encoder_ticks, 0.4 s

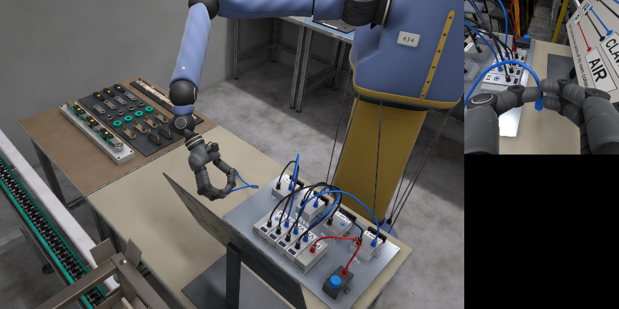R joints 72 82 -93 97 -29 31 137, 736 -515 210, 40 69 -60, 90 -43 10, 0, tips 0 -13 159, 15 5 159, -15 12 161. Torso joints 869. Base. Camera 1529 -247 1087, -73 -23 -65, -31 95 2
2870,2982,988,3155,1716,2396,3604,0,0,-13,159,15,5,159,-15,12,161,869,0,0,2048

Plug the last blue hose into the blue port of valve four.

2707,2997,963,3237,2081,2358,3751,0,0,3,149,15,-6,152,-15,-4,152,869,0,0,2048
